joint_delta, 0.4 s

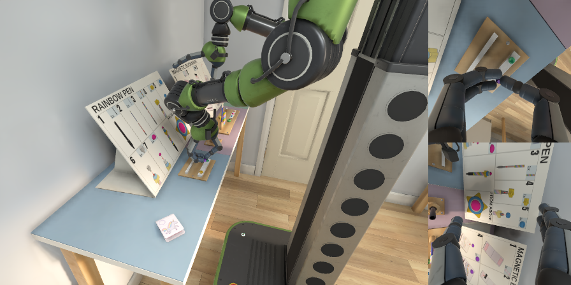R joints -9 -18 124 4 -104 -11, 421 -135 265, 61 28 -74, 71 23 67, 126, tips 0 -75 145, 12 74 147, -12 74 147. L joints -27 -2 71 35 -91 55, 322 27 38, 0 -1 -100, -82 -57 0, 0, tips 0 9 129, 12 -5 129, -12 -11 131. Torso joints 808. Base. Camera 148 610 463, 20 -84 -50, -96 -26 4

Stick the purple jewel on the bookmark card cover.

R499500500500501501500t500500500i500500500m500500500 L507456558474529457501t500497498i500500500m500505498 B500500500
